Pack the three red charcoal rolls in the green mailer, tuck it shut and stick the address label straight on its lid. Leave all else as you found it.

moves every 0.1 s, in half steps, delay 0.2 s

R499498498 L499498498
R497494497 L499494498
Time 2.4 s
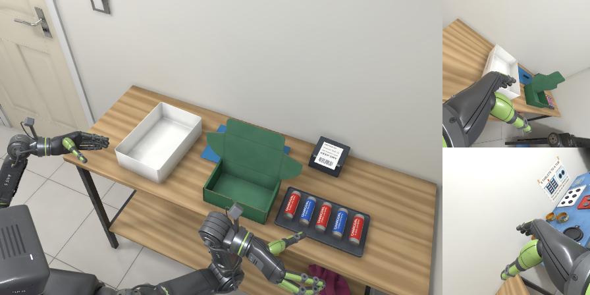C549 R551692337598512517517500402096t515488623i521606624m504606625r487607622l472604602e506763358 L401725445591517462466479408096t515512623i521394624m504394625r487393622l472396602e314768399

R497486497e500488500 L499486498e500490500
R497476497e500478500 L496476499e500478500
R499466498e498468500 L496466499e500468498
R498456500e500460500 L498458500e500460500
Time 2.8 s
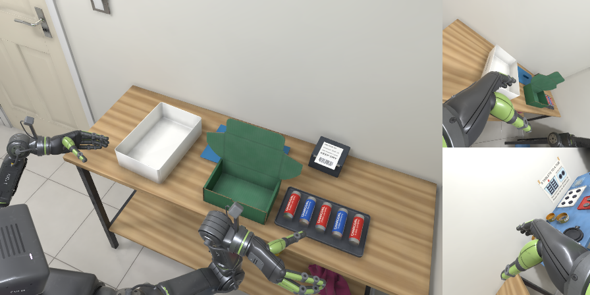C549 R551690337598512517517500402096t515488623i521606624m504606625r487607622l472604602e506760359 L401722445591517462466479408096t515512623i521394624m504394625r487393622l472396602e314765399

R498448500e503450503 L499448498e500452502
R497446497e503448503 L499446498e499452504
R497452497e502454500 L497452497e500456502
R497456497e500460500 L497458497e500460500
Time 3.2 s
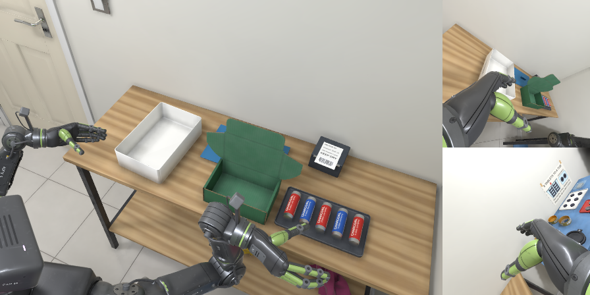C549 R551680337598512517517500402096t515488623i521606624m504606625r487607622l472604602e507750359 L401712445591517462466479408096t515512623i521394624m504394625r487393622l472396602e314755399

R498456500e500460500 L499458498e500460500
R499458498e498462500 L499458498e500460498
R497454497e500458500 L499454498e500458500
R497456497e500458500 L497456497e500458500
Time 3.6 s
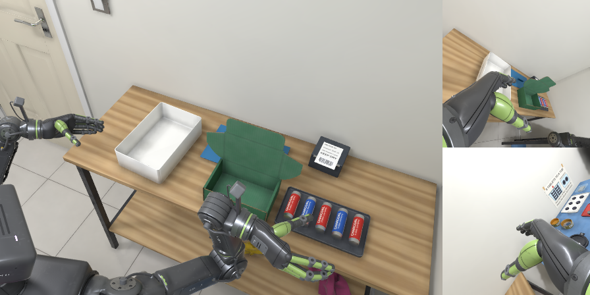C549 R551671337598512517517500402096t515488623i521606624m504606625r487607622l472604602e507741359 L401703445591517462466479408096t515512623i521394624m504394625r487393622l472396602e314746399

R497458497e498462500 L497460497e500462498
R496454499e500458500 L496456499e500458500
R496456499e500460500 L498456500e500458500
R499458498e498462500 L499458498e500460500
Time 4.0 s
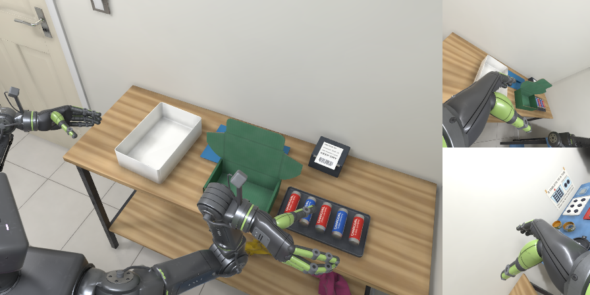C549 R551661337598512517517500402096t515488623i521606624m504606625r487607622l472604602e507731359 L401694445591517462466479408096t515512623i521394624m504394625r487393622l472396602e314737399

R499456498e500458500 L499456498e500458500
R497456497e500460500 L497456497e500458500
R497456497e498460500 L496458499e500460500
R497456497e498460500 L497458497e500460498
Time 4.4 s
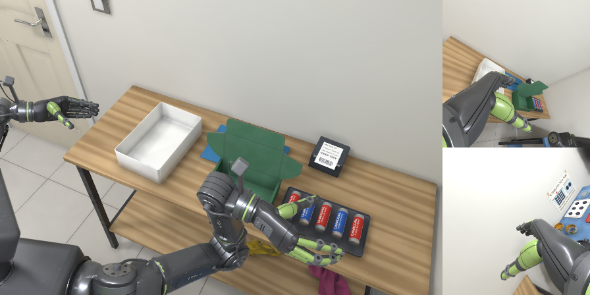C549 R551652337598512517517500402096t515488623i521606624m504606625r487607622l472604602e507723359 L401685445591517462466479408096t515512623i521394624m504394625r487393622l472396602e314728399

R497456497e498460500 L499456498e500458500
R497460497e498464500 L499460498e500460498
R499466498e495472497 L497468497e499466496
R499476498e495482497 L497478497e499476496
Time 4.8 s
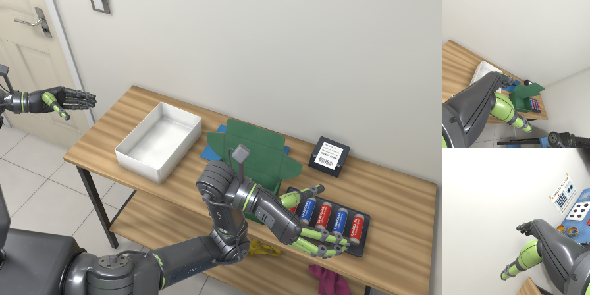C549 R551644337598512517517500402096t515488623i521606624m504606625r487607622l472604602e506714359 L401676445591517462466479408096t515512623i521394624m504394625r487393622l472396602e314719399

hold
L498496500
hold
hold
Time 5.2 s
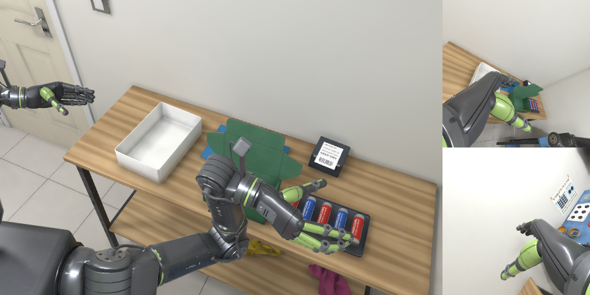C549 R551641337598512517517500402096t515488623i521606624m504606625r487607622l472604602e506712358 L401674445591517462466479408096t515512623i521394624m504394625r487393622l472396602e314716398

hold
R496496499
R497494503498498500500
R500492510496494499500
R502488517492490498500e502498499
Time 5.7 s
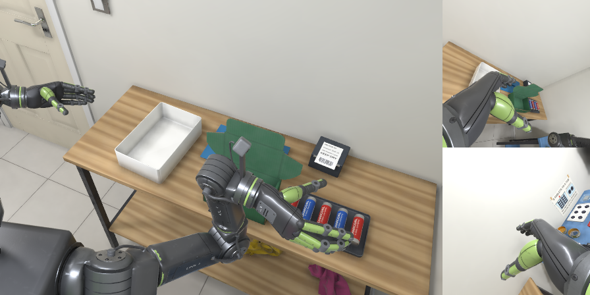C549 R551641338598512518518500402096t515488623i521606624m504606625r487607622l472604602e506711358 L401674445591517462466479408096t515512623i521394624m504394625r487393622l472396602e314716399

R503484528488484497500e506498493
R503482538484480498500e508496492
R503480548480476497500e508496492
R502480558476470496500e508496492 L497498497
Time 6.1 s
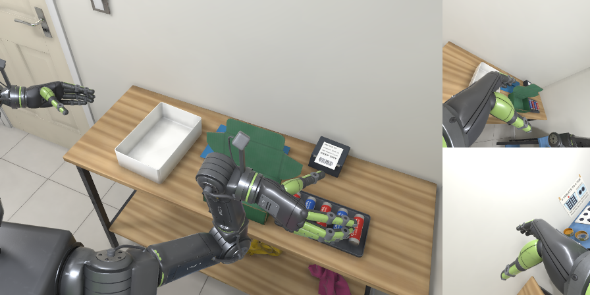C549 R552638344595513527528491405096t515488623i521606624m504606625r487607622l472604602e507711357 L401673445591517462466479408096t515512623i521394624m504394625r487393622l472396602e314716399

R500480568472466495500e511494490
R494480575468464494500e511494488
R488482582465460493500e514492485
R482488590461458492500e512492486
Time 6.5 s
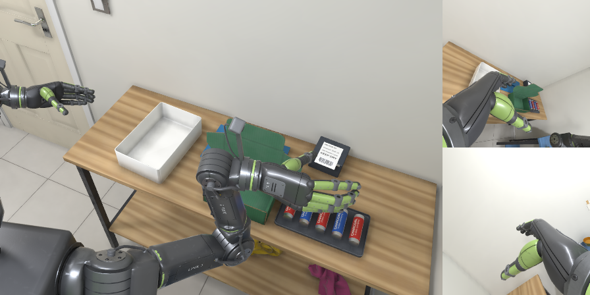C549 R553635360587518546549471418096t515488623i521606624m504606625r487607622l472604602e509709355 L401674445591517462466479408096t515512623i521394624m504394625r487393622l472396602e314716399

R476496597455456489500e509494488
R466502603451452488500e512492484
R457514607447448489500e515490481
R447526608440446485500e512490484
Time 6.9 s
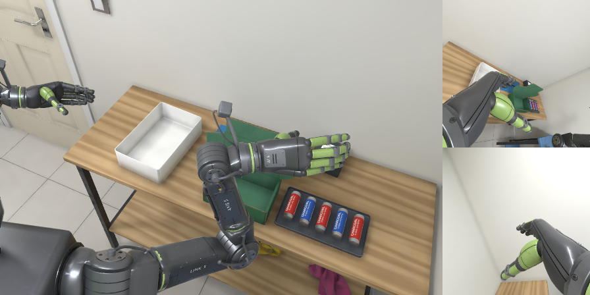C549 R548634382570531564568445451096t515488623i521606624m504606625r487607622l472604602e512707352 L401674445591517462466479408096t515512623i521394624m504394625r487393622l472396602e314716399

R438540610435444480500e510494486
R430556610430440476500e510494486
R420576606424436473500
R414594600422432466500
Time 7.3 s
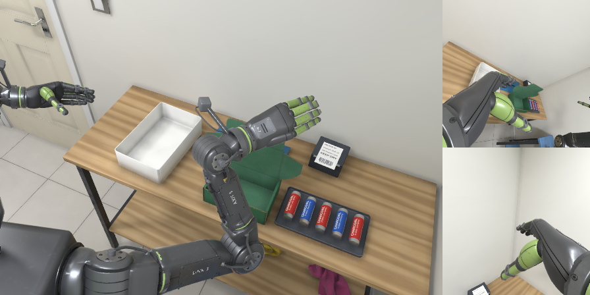C549 R535644407549556567567427512096t515488623i521606624m504606625r487607622l472604602e514705349 L401673445591517462466479408096t515512623i521394624m504394625r487393622l472396602e314716399

R408610591421426462500
R403620577423420460500
R403626560431416462500
R407626545441414465500
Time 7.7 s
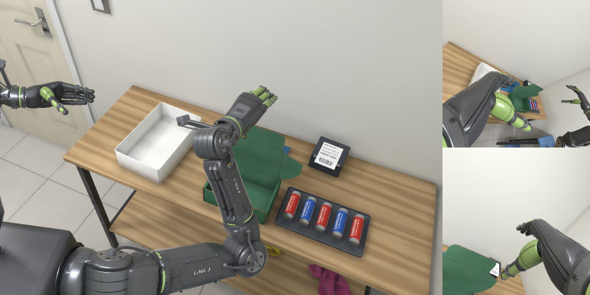C549 R513671428536582546515447583096t515488623i521606624m504606625r487607622l472604602e515705346 L401673445591517462466479408096t515512623i521394624m504394625r487393622l472396602e314716399

R412620530452416470500e500506492
R418614517461420476500e502504490
R422606506467422484500e502504490
R426596498474426489500e499506496
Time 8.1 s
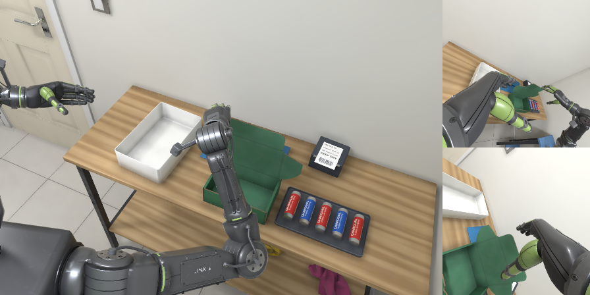C549 R497694434531588536460478589096t515488623i521606624m504606625r487607622l472604602e516706345 L401673445591517462466479408096t515512623i521394624m504394625r487393622l472396602e314716399

R432586492481432493500e499506496
R439578489486438499500e499508496
R446568487491446504500e499506496
R450556484494452507500e499506496
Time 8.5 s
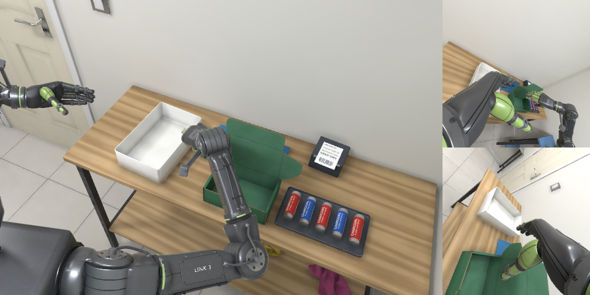C549 R482714434519592534420495560096t515488623i521606624m504606625r487607622l472604602e516707344 L401674445591517462466479408096t515512623i521394624m504394625r487393622l472396602e314716399

R457548483498460508500e499506496
R465540485500466508500e499504498
R468534486500472508500e498504500
R474526489500478508500e498504501
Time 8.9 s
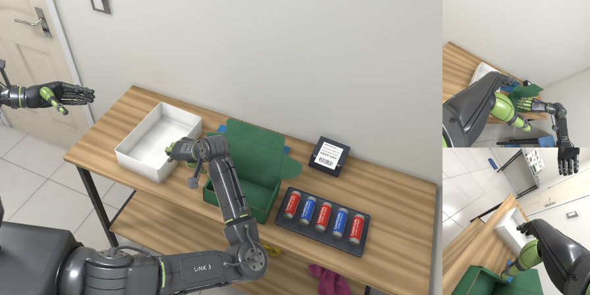C549 R472726431504593536406491532096t515488623i521606624m504606625r487607622l472604602e516707342 L401673445591517462466479408096t515512623i521394624m504394625r487393622l472396602e314716399

R480520491501482506500e500502502
R485514494501488504500e500500502
R491508496501494504500
R495502497501496502500
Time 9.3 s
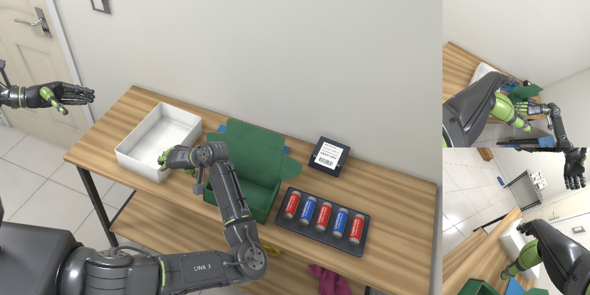C549 R468731430495593536403487519096t515488623i521606624m504606625r487607622l472604602e516708342 L401674445591517462466479408096t515512623i521394624m504394625r487393622l472396602e314716399

R497498497500498500500
hold
hold
hold
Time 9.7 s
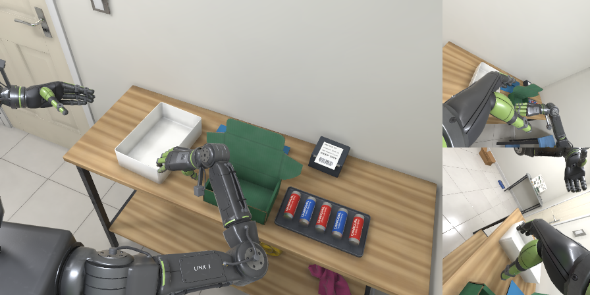C549 R467731429493593536403486517096t515488623i521606624m504606625r487607622l472604602e516708342 L401673445591517462466479408096t515512623i521394624m504394625r487393622l472396602e314716399

hold
hold
R497496495
R497494495
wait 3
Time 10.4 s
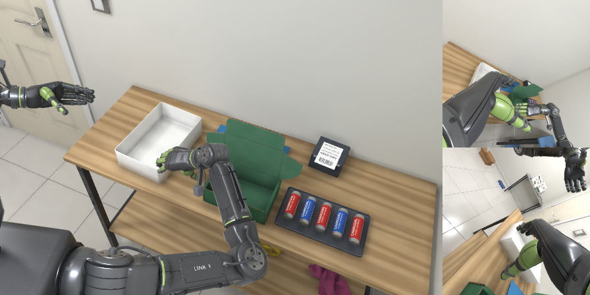C549 R467731429493593536403486517096t515488623i521606624m504606625r487607622l472604602e516708342 L401673445591517462466479408096t515512623i521394624m504394625r487393622l472396602e314716399

B500498499
B502492496
B505482491
R504500499 B507471485
B509462481
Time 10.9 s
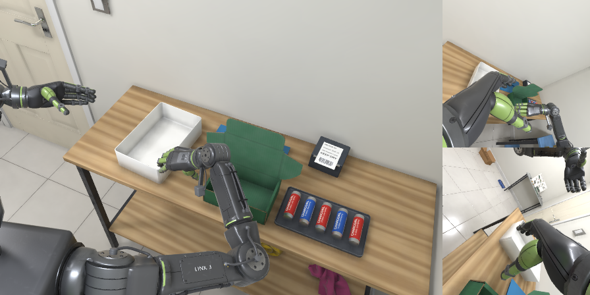C549 R473730428495593536403487519096t515488623i521606624m504606625r487607622l472604602e520708341 L406673445591516461464479409096t515512623i521394624m504394625r487393622l472396602e318716400

B510454477
B512448474
B513444471
B513441470
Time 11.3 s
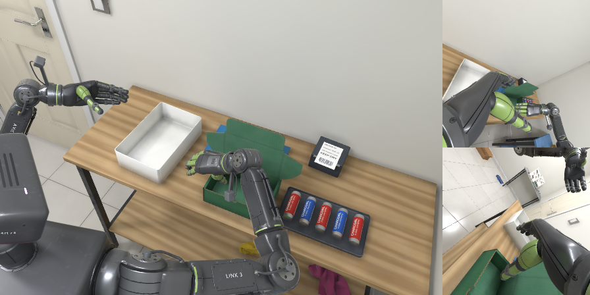C549 R499731424496593536404486525096t515488623i521606624m504606625r487607622l472604602e540708333 L434674445588516455459479411096t515512623i521394624m504394625r487393622l472396602e344716406

B513440469
B513441470
B512444471
B511448473
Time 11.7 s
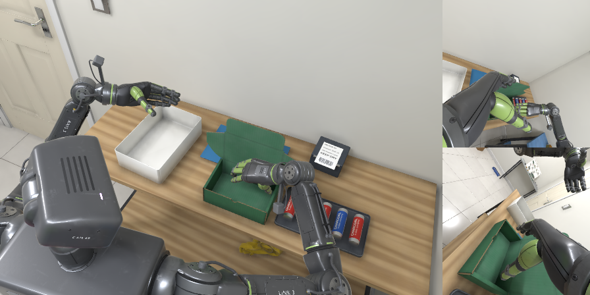C549 R535731416499593537407486534096t515488623i521606624m504606625r487607622l472604602e567708321 L472673442583517447451479416096t515512623i521394624m504394625r487393622l472396602e378716412

B510454477
B509462481
B507471485
B505481489
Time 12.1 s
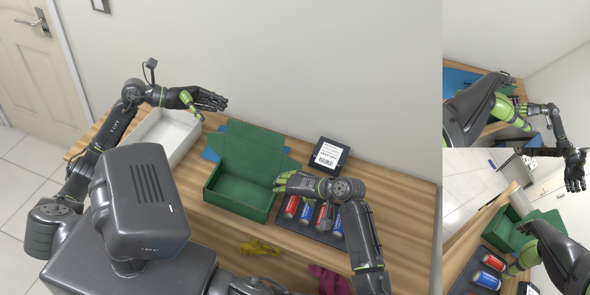C549 R562731406502593537410486540096t515488623i521606624m504606625r487607622l472604602e588708310 L502673437579517441445479419096t515512623i521394624m504394625r487393622l472396602e405716414

B503491495
hold
hold
hold
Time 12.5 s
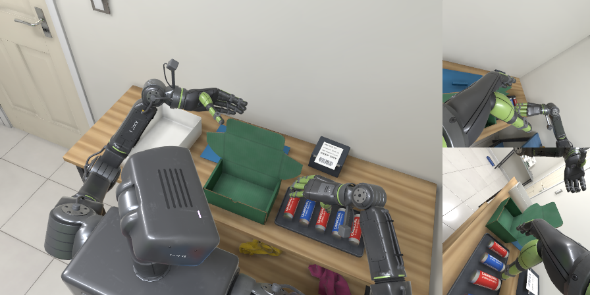C549 R569731404503593537410486542096t515488623i521606624m504606625r487607622l472604602e593708307 L509673436578517440443479420096t515512623i521394624m504394625r487393622l472396602e413716414

hold
hold
hold
hold
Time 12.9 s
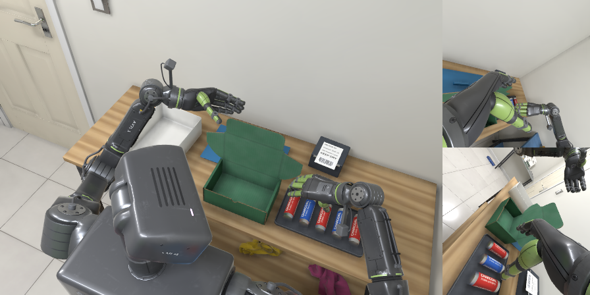C549 R569731404503593537410486542096t515488623i521606624m504606625r487607622l472604602e593708307 L509673436578516440443479420096t515512623i521394624m504394625r487393622l472396602e413716414

hold
hold
hold
Li501500500r500513502l500503502
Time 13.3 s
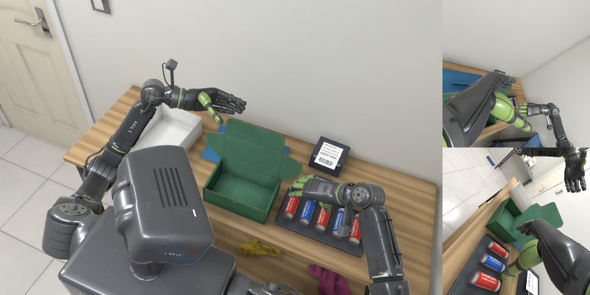C549 R569731404503593537410486542096t515488623i521606624m504606625r487607622l472604602e593708307 L509673436578517440443479420096t515512623i521394624m504394625r487393622l472396602e413716414

Li502500500m501500500r501546492l502524507
Li502500500m502500500r502561468l506556494
Lr502549450l507560465
Lr502521458l504537454
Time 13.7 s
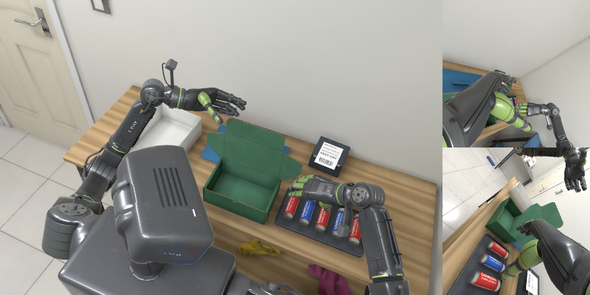C549 R569731404503593537410486542096t515488623i521606624m504606625r487607622l472604602e593708307 L509673436578517440443479420096t515512623i523395624m505394625r488440612l474425609e413716414

Lr501504479l501508467
Ll500499486
Lr500499495l501499494
hold
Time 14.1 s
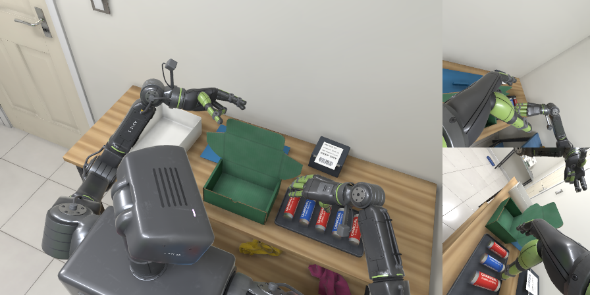C549 R569731404503593537410486542096t515488623i521606624m504606625r487607622l472604602e593708307 L509673436578517440443479420096t515512623i523394624m506394625r490460570l478461562e413716414

Ri501500500r500487501l500497502 Lr500500498l500500499
Ri502500500m501500500r500460494l502476507 Lr500500499
Ri502500500m502500500r502439468l506444494
Rm502500500r503450451l507440465
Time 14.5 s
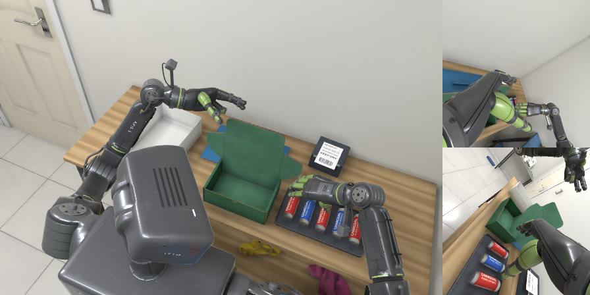C549 R569731404503593537410486542096t515488623i522605624m504606625r487589622l472597606e593708307 L509673436578517440443479420096t515512623i523394624m506394625r490460567l479461560e413716414

Rr502476457l504463454
Rr501495479l501491465
hold
Rr500500495l501501495
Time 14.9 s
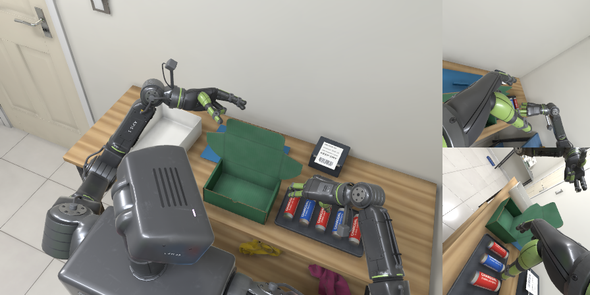C549 R569731404503593537410486542096t515488623i523606624m506606625r490539572l478538565e593708307 L509673436578517440443479420096t515512623i523394624m506394625r490460567l478461560e413716414

Rr500501495 L499496498
L499492494497502497500
L503486488489504493500e502500500
L504480483484504490500e500498502
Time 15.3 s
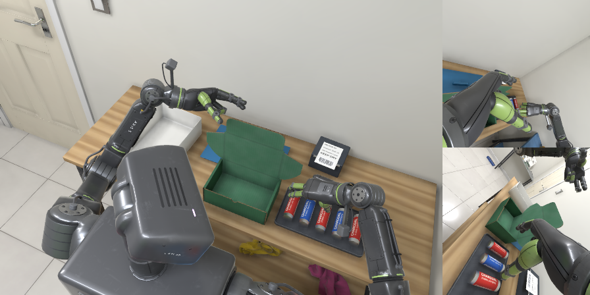C549 R569731404503593537410486542096t515488623i523606624m506606625r490540566l479539560e593708307 L509672435578514439442478421096t515512623i523394624m506394625r490460567l478461560e413716414

L506472477476506488500e500496502
L507462473469508484500e501496502
L508454469464512481500e503496503
L508450467456514479500e503496503
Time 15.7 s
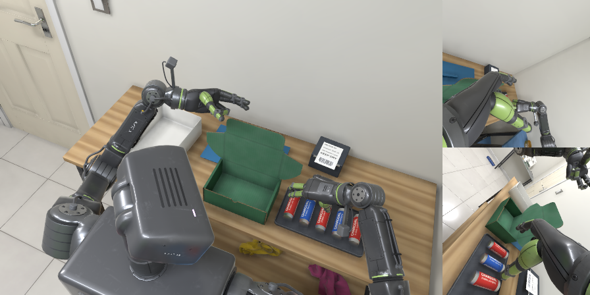C549 R569731404503593537410486542096t515488623i523606624m506606625r490540566l479539560e593708307 L511667431576498435437470428096t515512623i523394624m506394625r490460567l478461560e413716414

L506444467448516479500e503496503
L502440467439520479500e503494503
L499438471431524481500e503494503
L497436479424526481500e503496503
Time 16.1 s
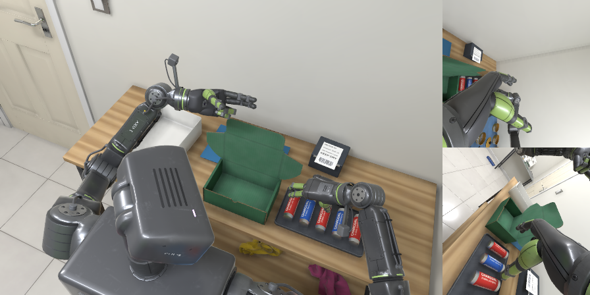C549 R569731404503593537410486542096t515488623i523606624m506606625r490540566l479539560e593708307 L512654424565462434424457451096t515512623i523394624m506394625r490460567l478461560e413715415

L495436486417528484500e505496503
L495440497411532486500e503494503
L496446507402538488500e503494503
L500458518397542493500e503496503
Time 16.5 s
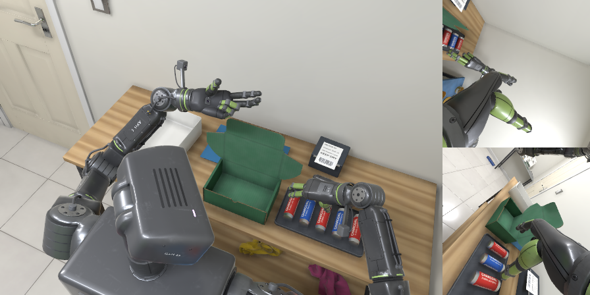C549 R569731404503593537410486542096t515488623i523606624m506606625r490540566l479539560e593708307 L512639422547422459414449499096t515512623i523394624m506394625r490460567l478461560e414713416

L503470528392544496500e505496503
L510484533389546499500e503494503
L520502538384548502500e503494503
L527520540382550504500e503494503
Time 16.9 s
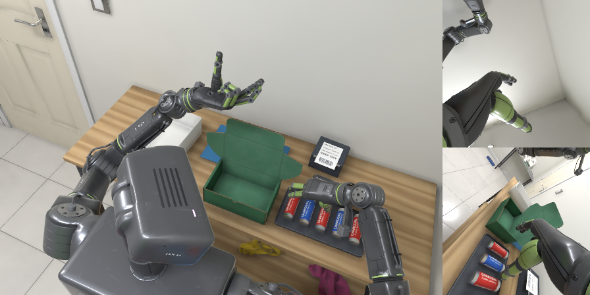C549 R569731404503593537410486542096t515488623i523606624m506606625r490540566l479539560e593708307 L514632431544413524427481565096t515512623i523394624m506394625r490460566l478461560e414712417

L534536537379550507500
L537548534376548509500
L531552532376542511500
L514544534379530514500
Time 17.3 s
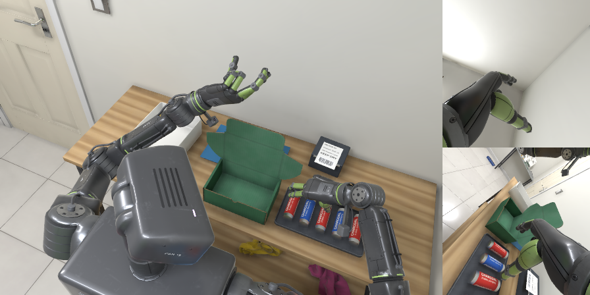C549 R569731404503593537410486542096t515488623i523606624m506606625r490540566l479539560e593708307 L523642441566463565453546575096t515512623i523394624m506394625r490460566l478461560e415710418

L495532536386518513500
L480532532389508514500e467438517
L471538524395500515500e464436514
L462540520405490516500e463438509
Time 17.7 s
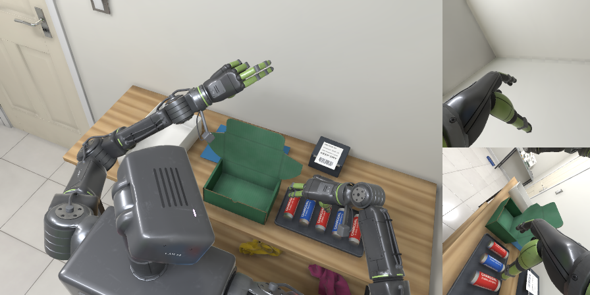C549 R569731404503593537410486542096t515488623i523606624m506606625r490540566l479539560e593708307 L524652448575521563452582530096t515512623i523394624m506394625r490460566l478461560e410700421

L454548518417482519500e464442505
L445550513425478521500e465448502
L438548507431474520500e469454499
L434544500439472520500e468456496
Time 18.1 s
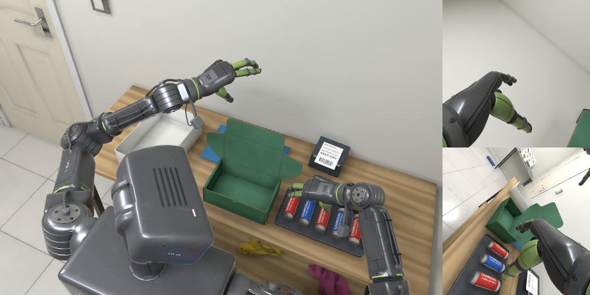C549 R569731404503593537410486542096t515488623i523606624m506606625r490540566l479539560e593708307 L514665452563566542441575471096t515512623i523394624m506394625r490460566l478461560e402688422

L433542496444472519500e470460495
L433536490450474519500e477466494
L436530484456474518500e477468494
L438528483461474517500e479474495
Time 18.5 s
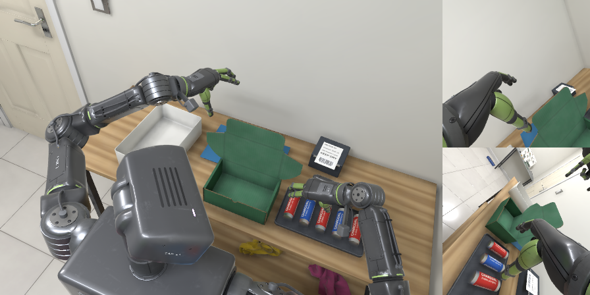C549 R569731404503593537410486542096t515488623i523606624m506606625r490540566l479539560e593708307 L498676450543589518443542430096t515512623i523394624m506394625r490460566l478461560e395680421

L443520482465476516500e483478492
L449514483472480514500e485480494
L457514483477484511500e487484493
L465510485481486510500e491486496
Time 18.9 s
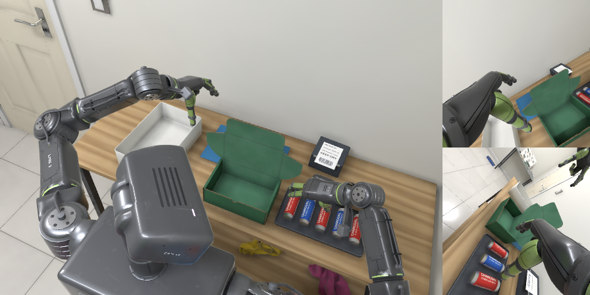C549 R569731404503593537410486542096t515488623i523606624m506606625r490540566l479539560e593707307 L487680447532595503452519414096t515512623i523394624m506394625r490460566l478461560e390675419

L472508489485490509500e495490497
L483496492493494504500
L491504496
L497496497
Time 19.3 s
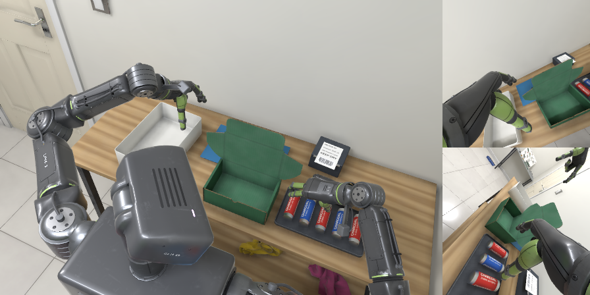C549 R569731404503593537410486542096t515488623i523606624m506606625r490540566l479539560e593708307 L481683445526596495458507409096t515512623i523394624m506394625r490460566l478461560e388672418

L496498499500500500500
hold
L499498498
R495506505t500510501i500486501m500489500 L515502499t500490501i500514501m500511500
R489520518t500512501i500485501m500488500 L547510503t500488501i500515501m500512500
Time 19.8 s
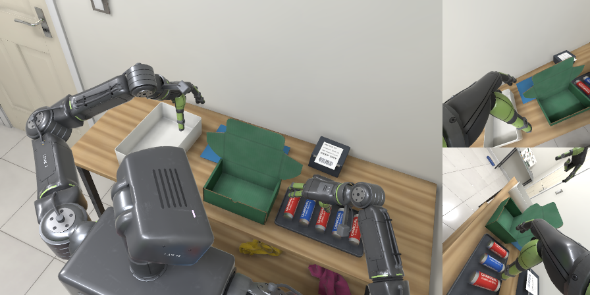C549 R569731404503593537410486542096t515488623i523606624m506606625r490540566l479539560e593708307 L480683445526596495459507409096t515512623i523394624m506394625r490460566l478461560e388672418

R485534529500498500500t500514501i501487500m500488500 L578520509t500486501i501513500m500512500
R486544534t500512500i501489500m500488500 L596526511t500488500i501511500m500512500
R486546534t500512500i500488500m500488500 L599524514498500500500t500488500i500512500m500512500
R486548532500498498500t500512500i500488500m500488500 L595520515t500488500i500512500m500512500
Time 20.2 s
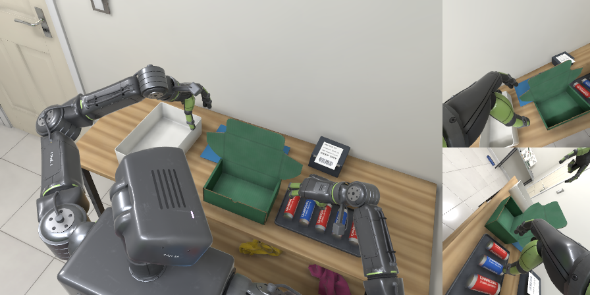C549 R566738410502593537410486541071t515503625i524588625m506591625r490540566l479539560e591712312 L495686446526596495458507409071t515497625i524412625m506409625r490460566l478461560e401673423

R487548528t500511500i500495500m500488500 L584516517t500489500i500505500m500512500
R490546524t500509500i500495500m500495500 L575514521t500491500i500505500m500505500
R493542519t500502500m500495500 L568512525t500498500m500505500
R498538516t500503500i500497500m500497500 L562510524t500497500i500503500e560494498
